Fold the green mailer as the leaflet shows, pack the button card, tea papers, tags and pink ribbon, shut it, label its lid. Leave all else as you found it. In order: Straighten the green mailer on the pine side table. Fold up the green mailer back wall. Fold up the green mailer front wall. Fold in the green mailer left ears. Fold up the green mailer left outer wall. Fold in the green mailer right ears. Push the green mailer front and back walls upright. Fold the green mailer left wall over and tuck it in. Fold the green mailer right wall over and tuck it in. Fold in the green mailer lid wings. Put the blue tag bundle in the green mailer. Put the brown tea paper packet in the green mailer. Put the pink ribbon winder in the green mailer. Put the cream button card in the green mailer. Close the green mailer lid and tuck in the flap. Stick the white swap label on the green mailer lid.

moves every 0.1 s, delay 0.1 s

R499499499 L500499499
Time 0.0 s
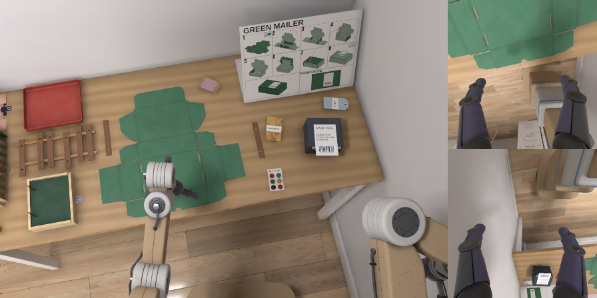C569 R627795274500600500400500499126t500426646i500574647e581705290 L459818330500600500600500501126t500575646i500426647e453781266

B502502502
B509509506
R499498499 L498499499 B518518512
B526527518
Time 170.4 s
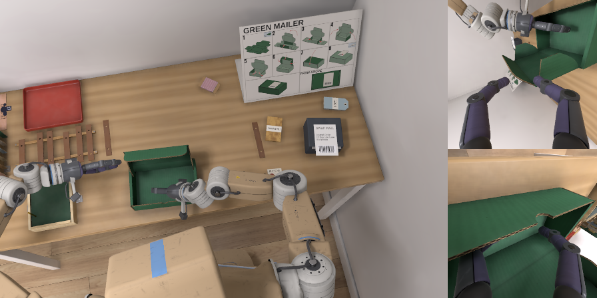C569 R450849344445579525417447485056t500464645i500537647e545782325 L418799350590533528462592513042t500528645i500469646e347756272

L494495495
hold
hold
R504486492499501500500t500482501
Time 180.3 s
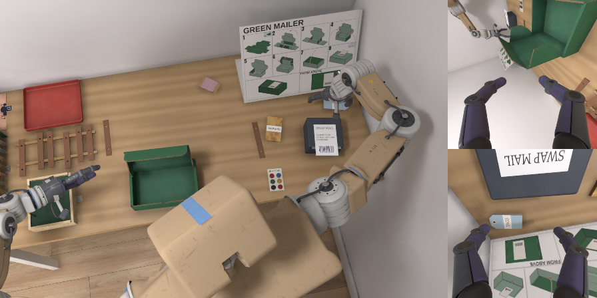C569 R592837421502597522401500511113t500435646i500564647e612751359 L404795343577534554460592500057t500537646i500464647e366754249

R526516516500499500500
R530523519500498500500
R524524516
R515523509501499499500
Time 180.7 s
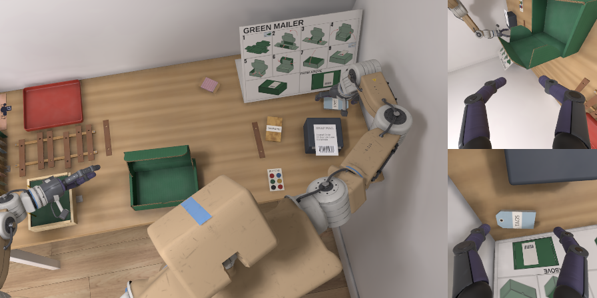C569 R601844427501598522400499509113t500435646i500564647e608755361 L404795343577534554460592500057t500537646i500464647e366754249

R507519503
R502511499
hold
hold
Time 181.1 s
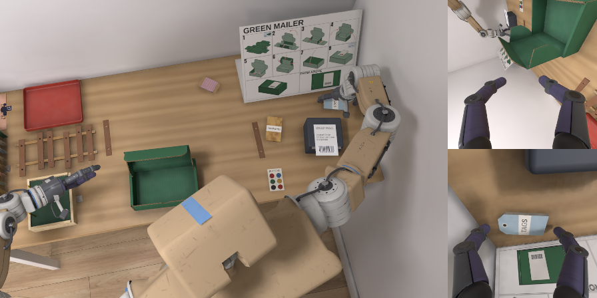C569 R604851429502598522400500509113t500435646i500564647e604759364 L404795343577534554460592500057t500537646i500464647e366754249

R500498499
hold
R499499499t500505500i500495500
R500504499
R500508499i500495500
R500506498t500502500i500495500
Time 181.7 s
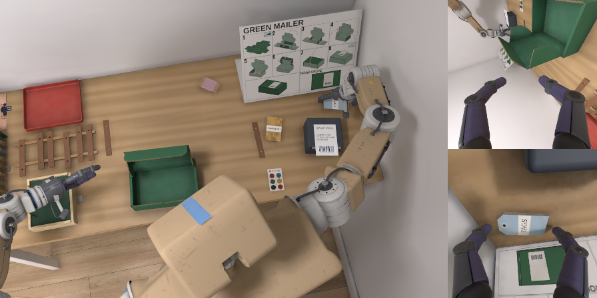C569 R604852429502597522400500509108t500437646i500562647e603760364 L404795343577534554460592500057t500537646i500464647e366754249

Rt500502500i500495500
R500499498t500502500i500495500
Rt500503500i500495500
Rt500503499i500494500
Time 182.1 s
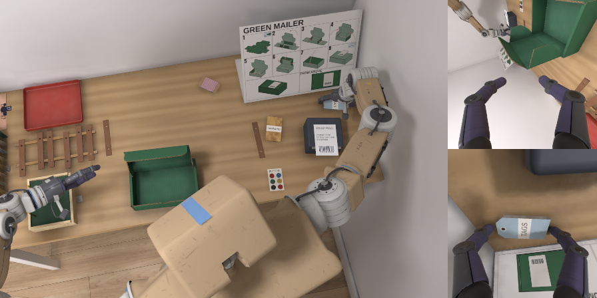C569 R604854429502597522400500509100t500441646i500557646e602761364 L404795343577534554460592500057t500537646i500464647e366754249

Rt500503500
Rt500503500i500494501
Rt500503500i500493500
Rt500503500
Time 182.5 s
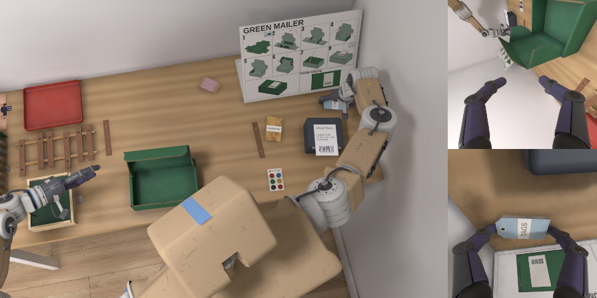C569 R604854429502597522400500509092t500445646i500554646e602761364 L404795343577534554460592500057t500537646i500464647e366754249

Rt500503500i500494500
Rt500501500i500496501
Rt500504501i500490501
Rt500508501i500485501
Rt500509500i500484500
Rt500510500i500484500
hold
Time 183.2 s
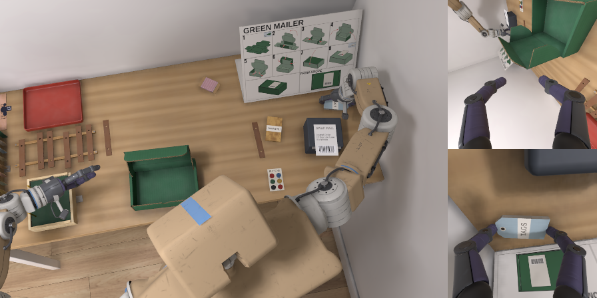C569 R604854429502597522400500509085t500448646i500549646e602761364 L404795343577534554460592500057t500537646i500464647e366754249

Ri500483499
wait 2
R500489498
R500478498
R497471496500499501500
R491472492499497502500
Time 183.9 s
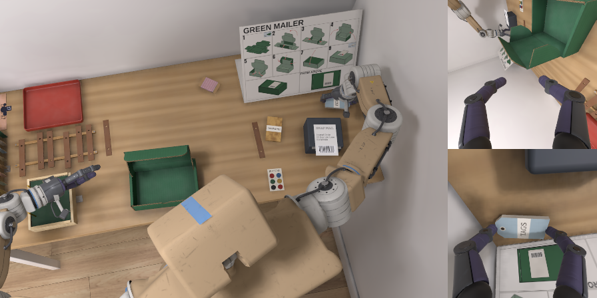C569 R604849429502597523400500509085t500447646i500549646e604759363 L404795343577534554460592500057t500537646i500464647e366754249

R480473485499493504500
R470475478498490506500
R466477473497488507500
R464478471497487507500
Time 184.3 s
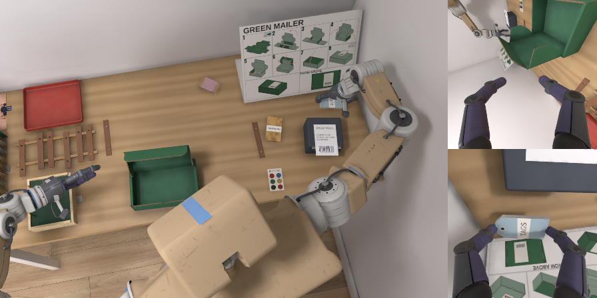C569 R594839422494598521400494498085t500447646i500549646e611753359 L404795343577534554460592500057t500537646i500464647e366754249

R464478472497487507500
R464478472497487508500
R464478473497487508500
R464479473497487508500
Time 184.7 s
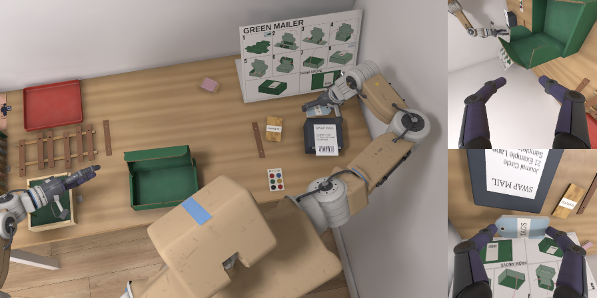C569 R579830411481597515403484481085t500447646i500549646e616748355 L404795343577534554460592500057t500537646i500464647e366754249

R463479473497487508500
R466480474497488507500
R478486482497492505500
hold
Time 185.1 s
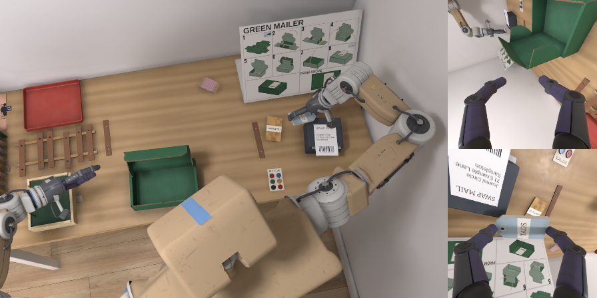C569 R565822401470595508410475465085t500447646i500549646e617746354 L404795343577534554460592500057t500537646i500464647e366754249

hold
hold
R500498499
B500501499
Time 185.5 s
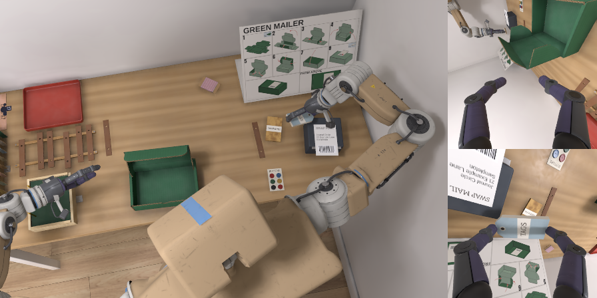C569 R564822401469595506410473465085t500447646i500549646e617746354 L404795343577534554460592500057t500537646i500464647e366754249

B500507494
B500519484
B500534473
B500547463
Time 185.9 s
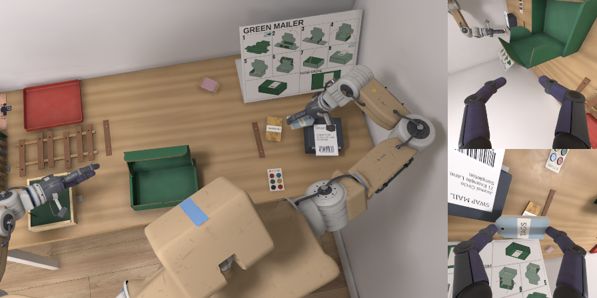C569 R565822398469595506410473466085t500447646i500549646e616746350 L404795344578534552460592501057t500537646i500464647e363754250

B500555456
B500563449
B501565447
B501563449
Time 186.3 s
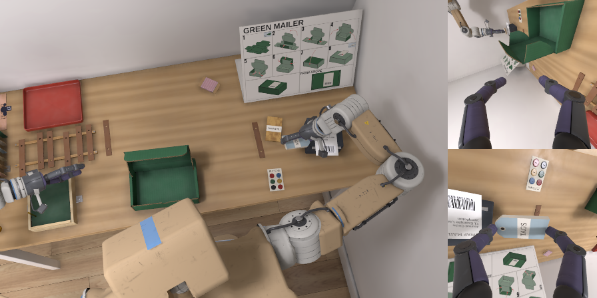C569 R558822376470595511406473479085t500447646i500549646e605746326 L392795345585533541461592507057t500537646i500464647e342754257

B501559452
B500550459
B500540468
B499526479
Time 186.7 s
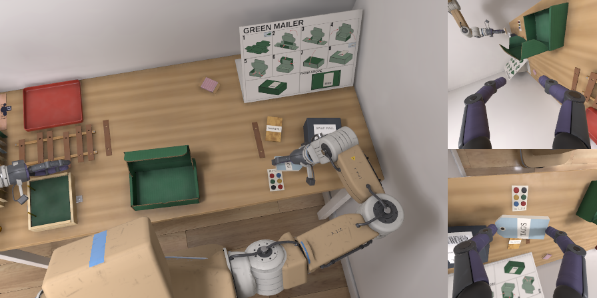C569 R551822358472595515404473492085t500447646i500549646e591746300 L382796349590533530462592512057t500537646i500464647e321754269

B499512491
hold
hold
R500499499
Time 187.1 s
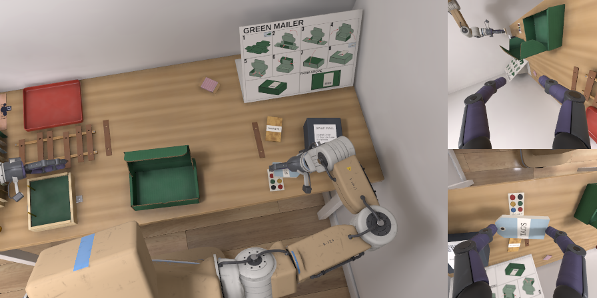C569 R550822354472595515404473494085t500447646i500549646e586746293 L380795349590534527462592513057t500537646i500464647e315754272

hold
hold
hold
hold
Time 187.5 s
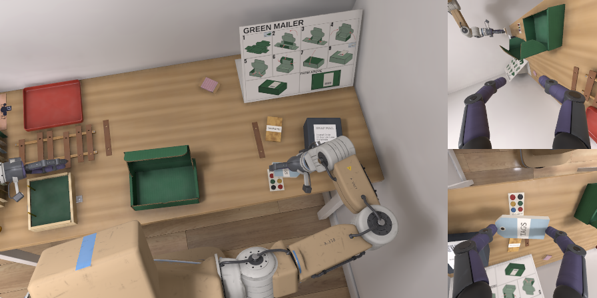C569 R550822354472595515404473494085t500447646i500549646e586746294 L380795349590534527462592513057t500537646i500464647e315754272

hold
R480496493500496502500
R459493487500493504500
R447495485500492505500
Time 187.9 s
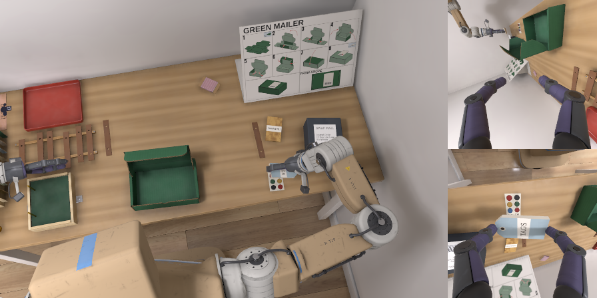C569 R545821353470594514405471491085t500447646i500549646e586746294 L380795349590534527462592513057t500537646i500464647e315754272

R447499486500493505500
R447502487500493504500
R448504487500494503500
R448506488500495503500
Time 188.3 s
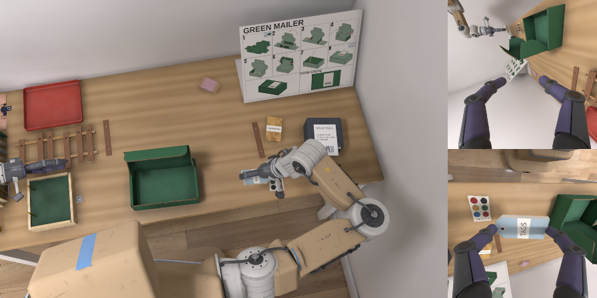C569 R523821348464593511408466481085t500447646i500549646e583750299 L380795349590534527462592513057t500537646i500464647e315754272

R448507488500496503500
R448507488500496503500
R447507488500495503500
R447506488500495503500e469515529
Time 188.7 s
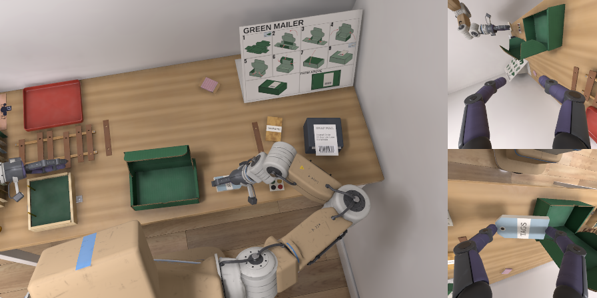C569 R504824344460591509410463477085t500447646i500549646e575758309 L380795349590534527462592513057t500537646i500464647e315754272

R448506489501495502500e467510529
R448505491503495499500e460506533
R448504493505495497500e451500536
R447503495507495494500e440490539
